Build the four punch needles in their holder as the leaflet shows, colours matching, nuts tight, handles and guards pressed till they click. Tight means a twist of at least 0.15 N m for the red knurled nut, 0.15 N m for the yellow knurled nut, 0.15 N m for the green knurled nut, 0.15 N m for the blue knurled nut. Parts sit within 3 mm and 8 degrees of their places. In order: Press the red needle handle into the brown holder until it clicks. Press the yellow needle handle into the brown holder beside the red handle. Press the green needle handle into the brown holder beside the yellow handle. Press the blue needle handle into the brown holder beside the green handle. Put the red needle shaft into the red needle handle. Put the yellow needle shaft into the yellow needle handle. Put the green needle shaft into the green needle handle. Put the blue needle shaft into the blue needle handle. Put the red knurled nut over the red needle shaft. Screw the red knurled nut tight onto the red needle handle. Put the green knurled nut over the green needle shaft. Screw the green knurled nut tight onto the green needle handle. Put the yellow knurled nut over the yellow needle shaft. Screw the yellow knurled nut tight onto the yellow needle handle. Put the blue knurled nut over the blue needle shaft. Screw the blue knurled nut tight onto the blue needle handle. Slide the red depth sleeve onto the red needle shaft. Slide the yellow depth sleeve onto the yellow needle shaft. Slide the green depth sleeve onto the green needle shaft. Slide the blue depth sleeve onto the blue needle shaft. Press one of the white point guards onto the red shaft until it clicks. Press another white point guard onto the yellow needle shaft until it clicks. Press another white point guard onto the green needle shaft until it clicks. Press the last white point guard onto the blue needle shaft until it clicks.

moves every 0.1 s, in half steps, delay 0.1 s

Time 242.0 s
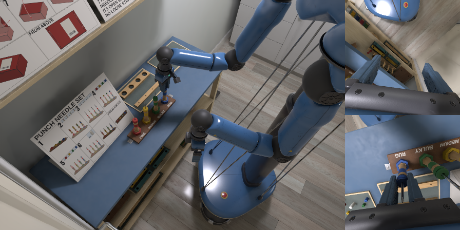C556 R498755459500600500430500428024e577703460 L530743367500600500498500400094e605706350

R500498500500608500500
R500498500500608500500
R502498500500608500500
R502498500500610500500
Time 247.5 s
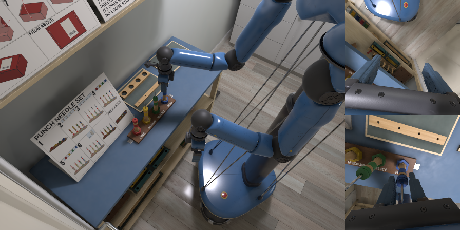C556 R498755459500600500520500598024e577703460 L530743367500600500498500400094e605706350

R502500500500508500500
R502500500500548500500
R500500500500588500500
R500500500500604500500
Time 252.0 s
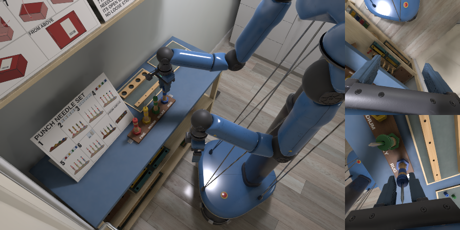C556 R498756459500600500425500567030e578703460 L530743367500600500498500400094e605706350

R500500500500398500500
R500500500500398500500
R500500500500400500500
R500498500500400500500
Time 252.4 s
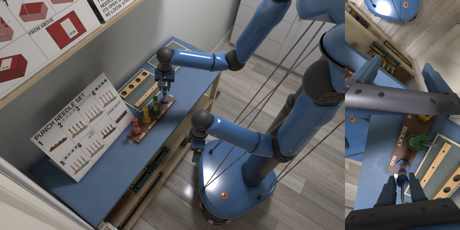C556 R498756459500600500400500494030e578703460 L530743367500600500498500400094e605706350

R500498500500398498500
R502500500500398498500
R500500500500398500500
R500500500500400500500
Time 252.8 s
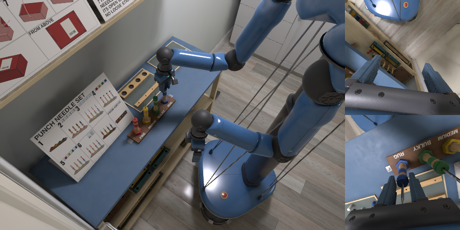C556 R498756459500600500434500425030e577703460 L530743367500600500498500400094e605706350

R500500500500400500500
R500500500500398500500
R502498500500398500500
R502498500500400500500
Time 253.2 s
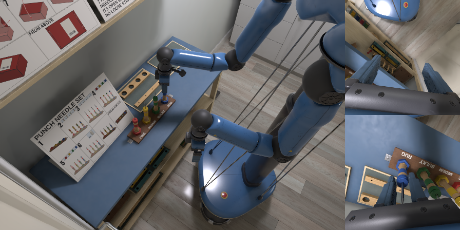C556 R498756459500600500506500400030e578703460 L530743367500600500498500400094e605706350

R500500500500400500500
R500500500500398500500
R500500500500398500500
R500500500500400500500
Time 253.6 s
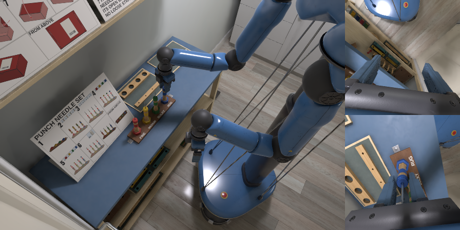C556 R498756459500600500575500434030e578704460 L530743367500600500498500400094e605706350

R500500500500400500500
R500498500500398500500
R500498500500398500500
R500500500500398500500
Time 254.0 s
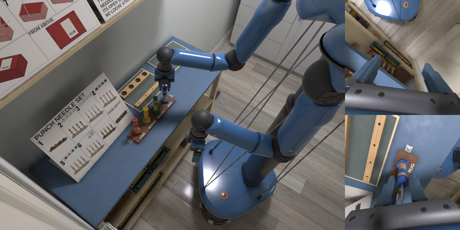C556 R498756459500600500600500505030e578703460 L530743367500600500498500400094e605706350

R500500500500398500500
R500500500500398500500
R500500500500406500500
R500498500500442500500
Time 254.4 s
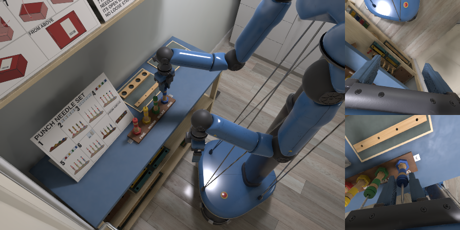C556 R498756459500600500567500574030e577703460 L530743367500600500498500400094e605706350

hold
hold
R502500500500500500482
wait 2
R500500500
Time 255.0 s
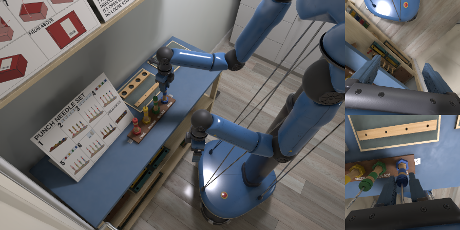C556 R498756459500600500554500584030e577703460 L530743367500600500498500400094e605706350

hold
hold
R500500500500508500500
R500500500500542500500
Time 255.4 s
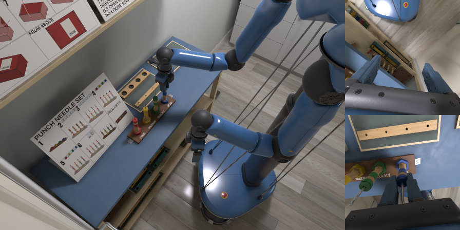C556 R498756459500600500554500584022e577703460 L530743367500600500498500400094e605706350

R500500500500580500500
R500500500502596500500
R500500500502598500500
R500500502500600500500
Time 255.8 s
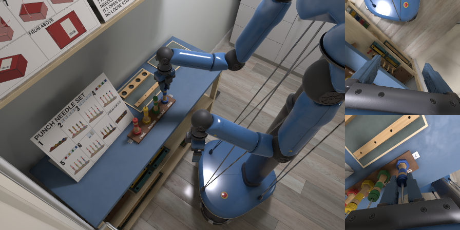C556 R498756459500600500588500547022e577703460 L530743367500600500498500400094e605706350

R500500502500600500500
R500500500502598500500
R500500500500598500500
R500500500500600500500
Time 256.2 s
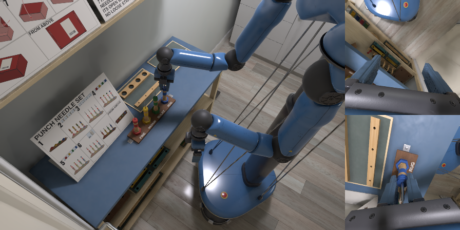C556 R498756459500600500596500473022e577703460 L530743367500600500498500400094e605706350

R500500500500598500500
R502500500500598500500
R502500500500600500500
R500500500500600500500
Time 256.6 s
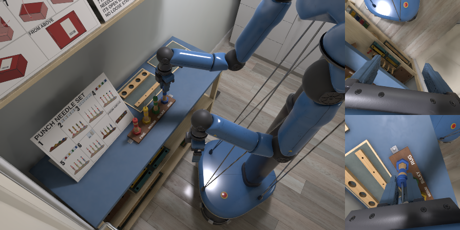C556 R498756459500600500551500414022e578703460 L530743367500600500498500400094e605706350

R500500500500598500500
R500500500500598500500
R500500500500598500500
R500500500500600500500
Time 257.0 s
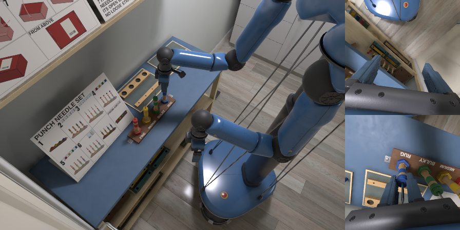C556 R498756459500600500477500403022e578703460 L530743367500600500498500400094e605706350

R502500500500600500500
R502500500500598500500
R500500500500598500500
R500500500500600500500
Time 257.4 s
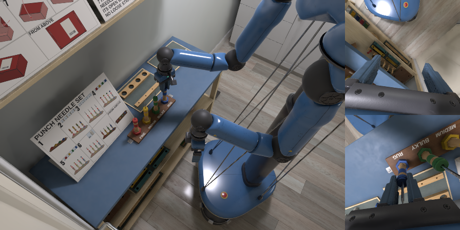C556 R498756459500600500416500446022e578703460 L530743367500600500498500400094e605706350

R500500500500594500500
R500500500500558500500
R500500500500520500500
R500500500500506500500
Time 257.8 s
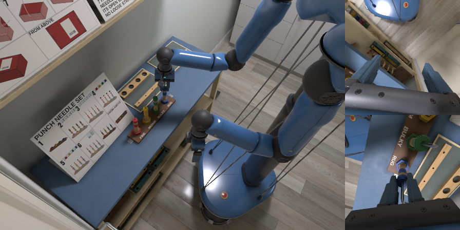C556 R498756459500600500400500504023e577703460 L530743367500600500498500400094e605706350

hold
R500500500500504500519
hold
hold
hold
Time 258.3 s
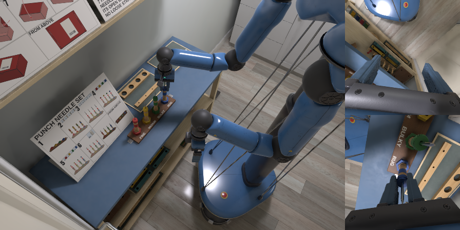C556 R498756459500600500400500506026e577703460 L530743367500600500498500400094e605706350

hold
hold
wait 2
R502476500500494500500
R501454504500486500500
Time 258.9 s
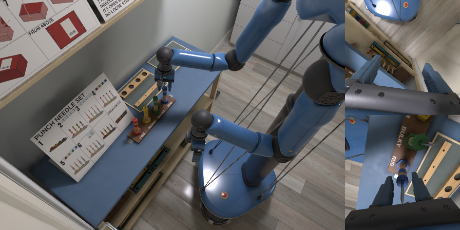C556 R498756459500600500400500507041e577703460 L530743367500600500498500400094e605706350

R505452525500482500500
R509460550500480500487
R514474573500476500500
R518488589500474498500
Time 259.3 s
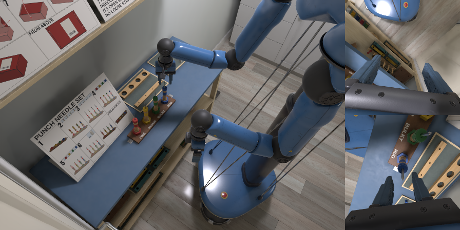C556 R499746465500600500400500494041e577703461 L530743367500600500498500400094e605706350

R519500596500474498500
R518504598500472500500
R519508596502472500500
R521510596502474500500
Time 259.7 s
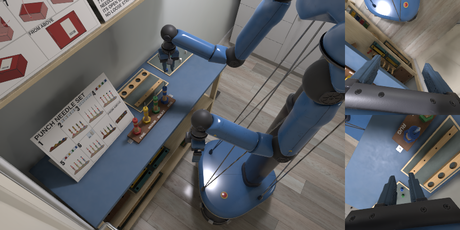C556 R503745486500600499404500473028e578703466 L530743367500600500498500400094e605706350

R521512594502472500500
R523512594502472500500
R525516594500472498500
R523518592500472500500
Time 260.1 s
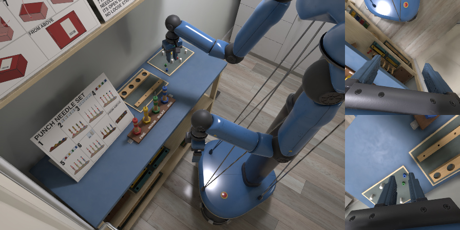C556 R508748507500600500412500453028e578703471 L530743367500600500498500400094e605706350

R525522592502474500500
R526526590502474500500
R522532588502472500500
R518536583502474500500
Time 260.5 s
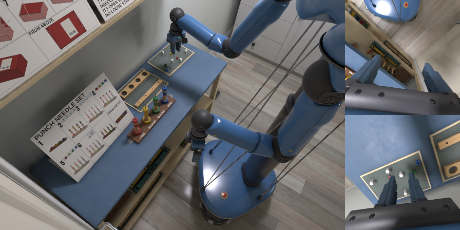C556 R514753527500600499423499436028e576701478 L530743367500600500498500400094e605706350

R515534567502478500500
R509528548502484500500
R505514525502492500500
R501504506
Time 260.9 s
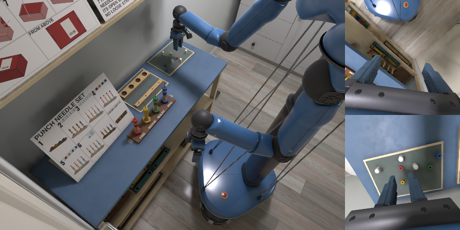C556 R517761543500600500435499424028e574698486 L530743367500600500498500400094e605706350

hold
R500498498
R500500498
R500510500e498512500 L500510500e500512500
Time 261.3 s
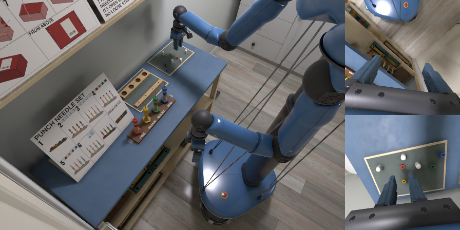C556 R517761543500600500436500423028e574698486 L530743367500600500498500400094e605706350

R500526500e498528502 L500526500e500528500
R500540500e498538502 L500540500e500538500
R500544500e498540502 L500544500e502540500
R500540500e500540502 L500542500e502540500
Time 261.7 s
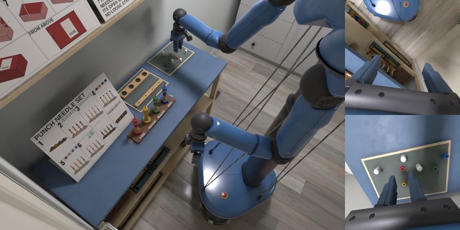C556 R517767543500600500436500423028e574703486 L530748367500600500498500400094e605711350

R500530500e500538500 L500530500e498540500
R500514500e500522500 L500514500e498524500
hold
hold
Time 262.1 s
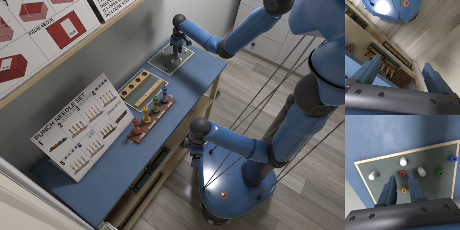C556 R517773543500600500436500423028e574711486 L530755367500600500498500400094e605719350

hold
hold
R502522498
R502542498
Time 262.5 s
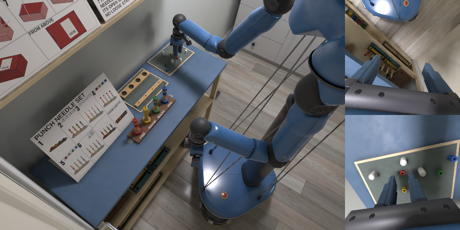C556 R517774544500600500436500423028e574711487 L530755367500600500498500400094e605718350

R500542500
R500532502
R500518500
hold
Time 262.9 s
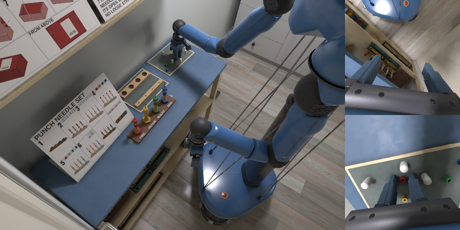C556 R518783543500600500436500423028e573710487 L530755367500600500498500400094e605718350

hold
R500500500500500498472
hold
R500500500
hold
